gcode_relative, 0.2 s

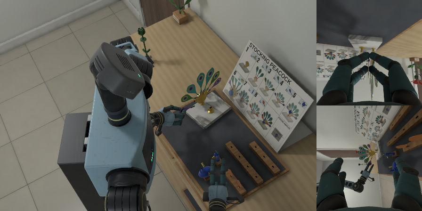R 326 61 216, 11 97 -20, 4 -21 -98, 112, tips 19 -66 131, 19 66 131, -19 66 131, -19 -66 131. L 177 423 116, 61 54 -58, -69 72 -6, 0, tips 18 7 130, 19 -6 130, -19 -9 131, -19 5 131. Base. Camera 310 -729 1669, -12 61 -78, 99 2 -14

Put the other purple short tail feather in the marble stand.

T1 G91 G1 X-0.3 Y0.1 Z0.1
T2 G91 G1 X-7.3 Y13.3 Z-4.2 A2.6 B-0.4 C-2.8 S0.0
